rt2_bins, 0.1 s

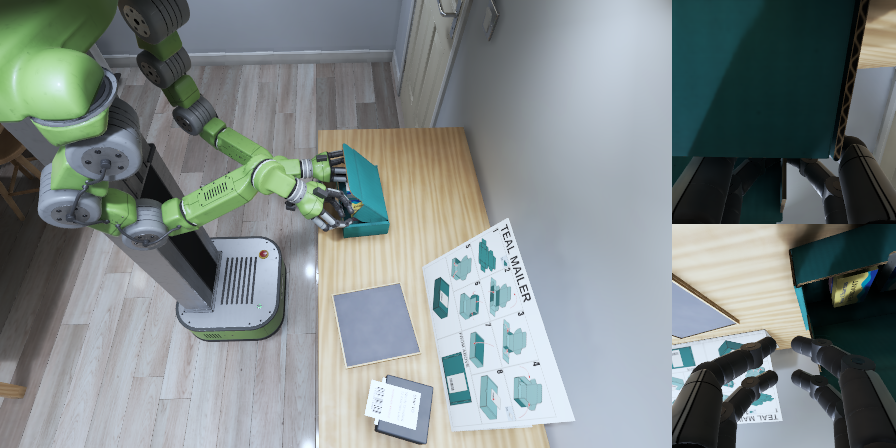R 506 -142 1006, 74 -7 -67, 15 99 7, 13, tips 18 -14 146, 18 15 147, -18 15 146, -18 -14 146. L 559 88 944, 98 15 -9, -16 99 -4, 0, tips 18 6 145, 18 -7 146, -18 -7 147, -18 6 146. Base. Camera 475 -674 1867, 1 51 -86, 100 -2 -1

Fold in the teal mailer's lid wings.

0 128 126 133 132 138 120 229 128 128 128 128 128 128 128 128 128 128 128 128 128 128 128 128 128 128 255 128 128 128 128 128 128 128 128 128 128 128 128 128 128 128
